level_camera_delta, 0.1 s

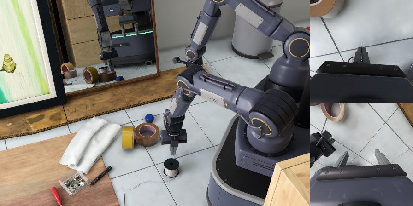R 177 1215 1461, 0 100 0, 42 0 91, 82. L 93 1423 1288, 1 100 -1, 100 -1 10, 2. Camera 1465, 1 66 75, 100 -1 0

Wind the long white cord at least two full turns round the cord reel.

R500500500500500500500 L447500514501500500502
